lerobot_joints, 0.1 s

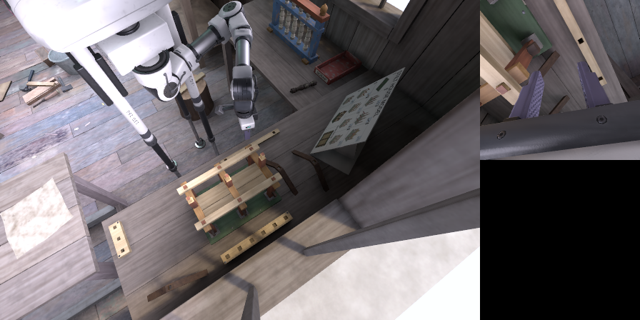R joints -96 99 79 137 76 90 77, 528 141 234, 0 0 -100, -88 48 0, 44. Torso joints 660. Base. Camera 895 -154 956, -36 25 -90, 66 75 -6
{"j1.pos": -96.1, "j2.pos": 99.3, "j3.pos": 79.1, "j4.pos": 137.0, "j5.pos": 75.7, "j6.pos": 90.4, "j7.pos": 76.8, "grip.pos": 40, "t1.pos": 660.3, "forward.pos": 0.0, "left.pos": 0.0, "turn_left.pos": 0.0}

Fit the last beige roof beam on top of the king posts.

{"j1.pos": -102.8, "j2.pos": 97.3, "j3.pos": 85.5, "j4.pos": 138.6, "j5.pos": 81.8, "j6.pos": 87.9, "j7.pos": 69.7, "grip.pos": 40, "t1.pos": 660.2, "forward.pos": 0.3, "left.pos": 0.2, "turn_left.pos": 0.0}
